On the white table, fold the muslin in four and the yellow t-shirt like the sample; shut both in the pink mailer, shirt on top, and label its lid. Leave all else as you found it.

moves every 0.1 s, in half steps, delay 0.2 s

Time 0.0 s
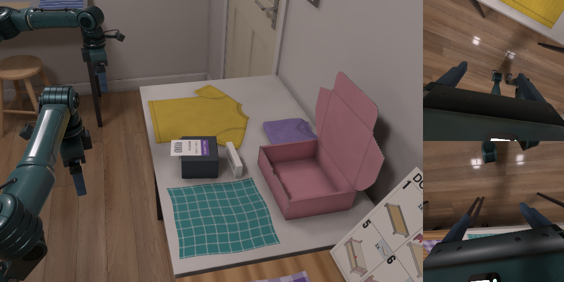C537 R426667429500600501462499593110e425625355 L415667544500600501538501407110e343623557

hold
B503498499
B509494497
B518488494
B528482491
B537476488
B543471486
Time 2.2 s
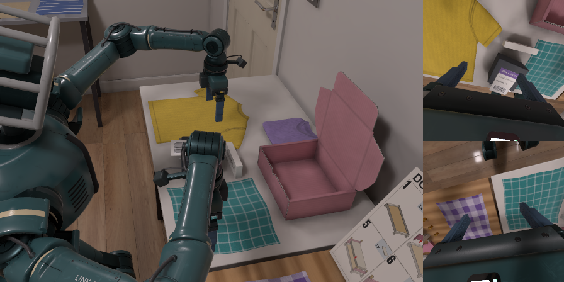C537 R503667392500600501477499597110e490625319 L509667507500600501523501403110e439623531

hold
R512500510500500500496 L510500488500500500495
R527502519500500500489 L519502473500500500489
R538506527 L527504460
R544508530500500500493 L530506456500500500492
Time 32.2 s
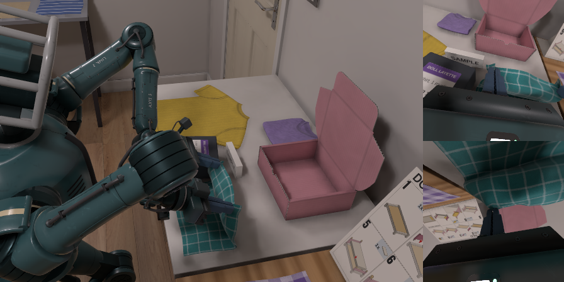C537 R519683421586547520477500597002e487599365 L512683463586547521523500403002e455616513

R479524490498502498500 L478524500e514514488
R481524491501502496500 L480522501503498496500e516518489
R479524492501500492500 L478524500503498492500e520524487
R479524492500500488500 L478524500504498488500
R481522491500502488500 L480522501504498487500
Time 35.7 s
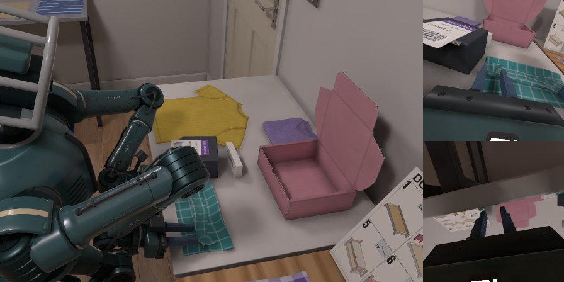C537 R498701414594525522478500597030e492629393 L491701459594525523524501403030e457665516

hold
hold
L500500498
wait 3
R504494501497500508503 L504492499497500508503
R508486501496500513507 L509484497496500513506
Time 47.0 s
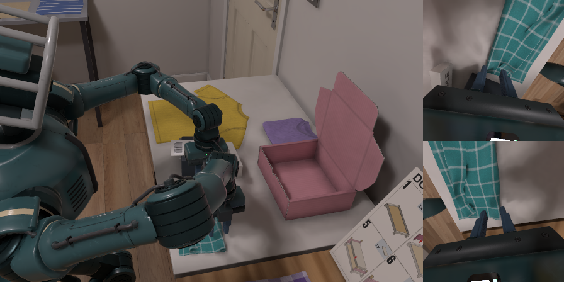C537 R512698415500600500596500527029e494610350 L504698462500600500404500472029e457649520

hold
R500500500
hold
L500500498
R500502498 L503500492
R501504494 L504500487
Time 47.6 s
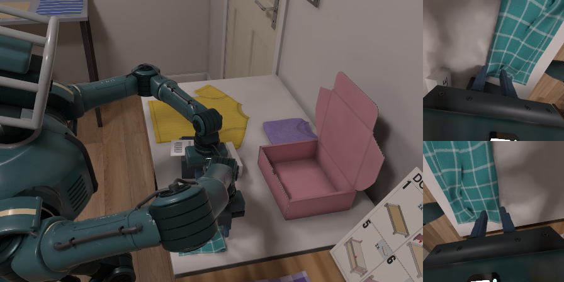C537 R512701415500600500597500523029e495612351 L504701461500600500403500477029e457650519

R501506492 L505502483
R501508494 L505504483
R500508498 L504506487
R500510500 L502508490
R500508500 L501510496
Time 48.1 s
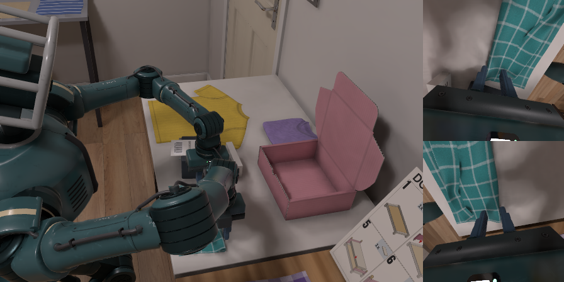C537 R513702414500600500597500523029e496613350 L505702458500600500403500477029e459651517

R500508500 L500512498
L500508500
hold
L500500500
hold
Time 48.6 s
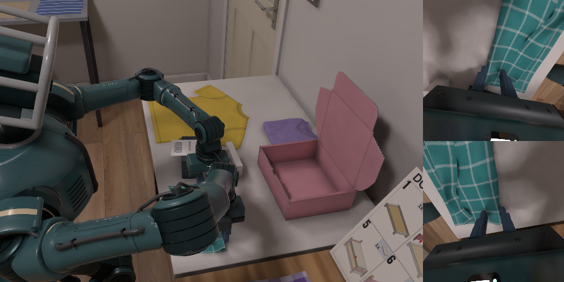C537 R513705414500600500597500523029e496614350 L505704457500600500403500477029e460652516

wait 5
L500502500
R500504500 L500504500
R500506500 L500506500
R500508500 L500508500
R500508500 L500508500
R500508500500498498500 L500506500
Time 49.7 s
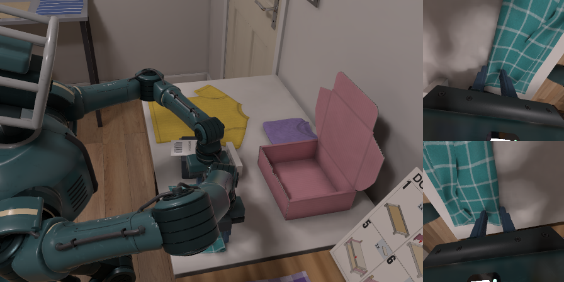C537 R513706414500600500597500523029e496614350 L505705457500600500403500477029e460652516

R500506500 L500506500
R500508500500500500500 L500508500
L500508500
L500508500
hold
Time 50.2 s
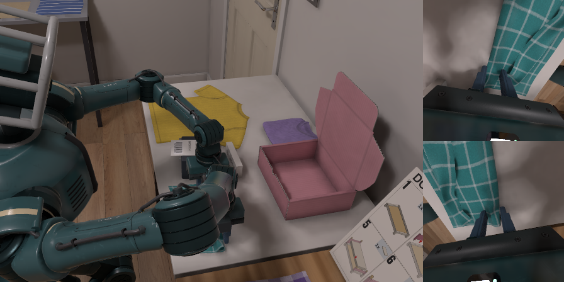C537 R513706414500600500597500523029e496615351 L505707457500600500403500477029e460653516

hold
hold
R500506500500500500495 L500508500500500500495
hold
hold
L500506500
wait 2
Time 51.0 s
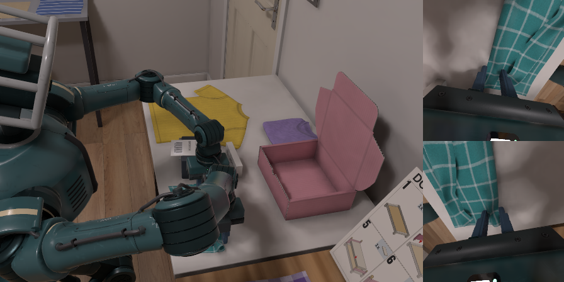C537 R512706414500600500597500523024e497615351 L505707457500600500403500477029e460653516

hold
hold
R500506500500500500496 L502508502498500500496
hold
L500506502500500500500
hold
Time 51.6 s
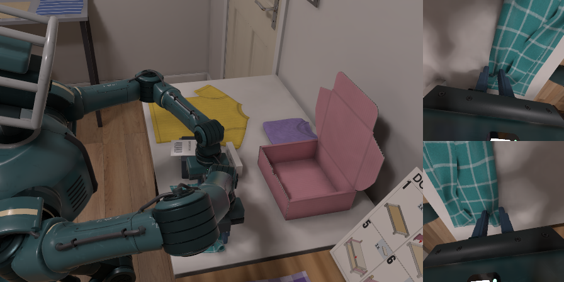C537 R512706414500600500597500523020e497615351 L505707457500600499403500477020e460653516

R500508498500500500496 L500508500500500500496
hold
R502506498500500500497 L502506502
hold
R502508500500500498497 L502508502502500500495
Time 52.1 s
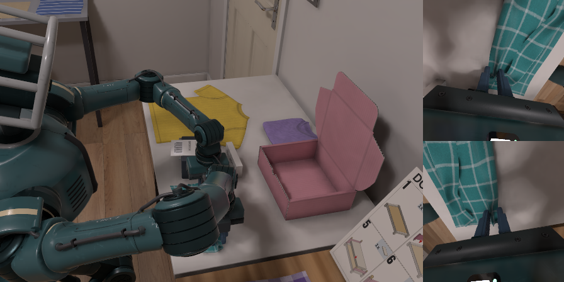C537 R512706414500600500597500523017e497615351 L505707457500600499403500477017e460653516

hold
R500506498 L500506500500500500500
hold
R502506500498500500497 L500508500500500500497
hold
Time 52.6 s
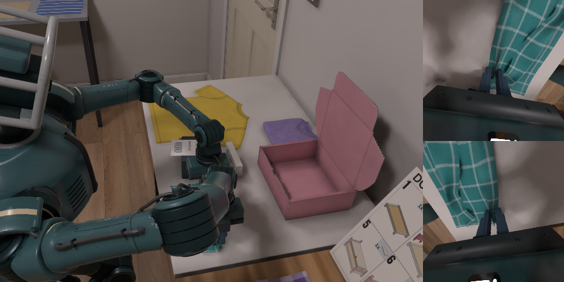C537 R512706414501600500597499523012e496615350 L505707457499600500403499477012e460653516

hold
R500508498 L502506502
R500508498500500500497 L502506502500500500497
hold
R502506498500500500504 L500508500500500500504
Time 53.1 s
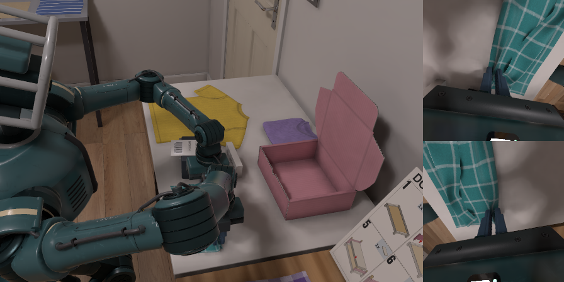C537 R512706414501600500597499523005e496615351 L505707457499600500403499477005e460653516

hold
R502506500500500502495 L500508500500500500495
hold
R500508498500500500500
hold
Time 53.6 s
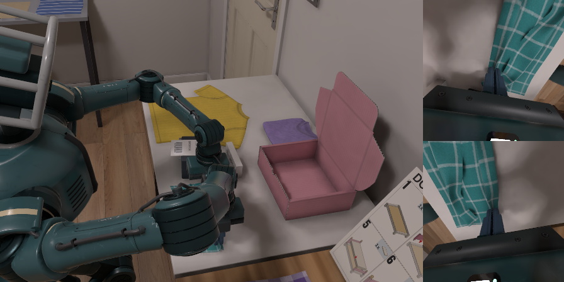C537 R512706414500600500597500523002e497615351 L505707457500600500403500477002e460653516

L500506500
hold
R500506498
L500508500
hold
hold
R500508500
L500506500
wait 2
R500500498 L500498500
R500490498 L500490500
R500480500 L498480500
R498474500 L498472500
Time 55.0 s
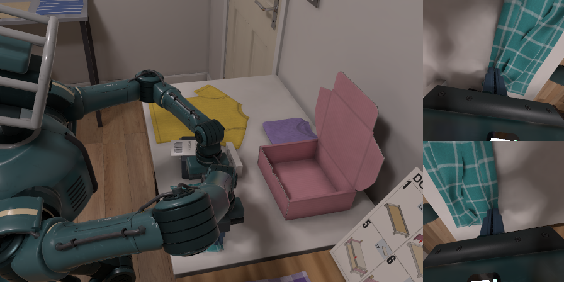C537 R512706414500600500597500523002e496615351 L505707457500600500403500477002e460653516

R498470500 L498468502
R498468498500500502500 L496466499
R496466499 L494466499
R494464497 L492464497
R490462496 L487460496
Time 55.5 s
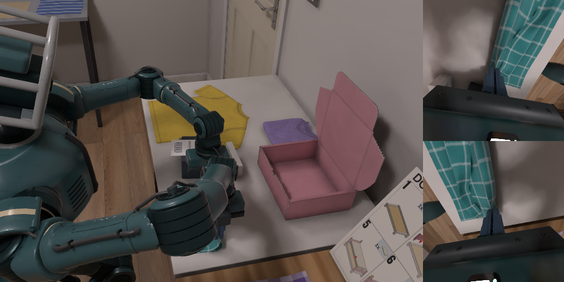C537 R512698413500600500597500523002e494611348 L505699457500600500403500477002e460649516

R487460494 L483460495
R485458493 L481460495
R483458493 L481460493
R485460493e482476487 L479458490
R485460493 L481458491
